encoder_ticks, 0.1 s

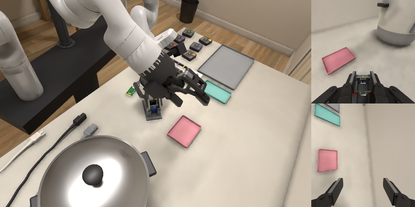R joints -14 21 -16 109 -78 5 159, 678 -282 242, 75 17 -64, 66 -21 72, 85. L joints 23 56 -34 102 -21 -30 46, 550 -195 63, 52 -64 -57, -78 -63 0, 32. Camera 706 -611 603, -21 59 -78, 89 44 10
1894,2291,1861,3290,1165,2105,3853,85,2311,2684,1657,3207,1805,1706,2568,32

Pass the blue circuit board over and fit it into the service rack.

1894,2291,1861,3290,1165,2105,3853,85,2313,2684,1659,3206,1804,1708,2569,38
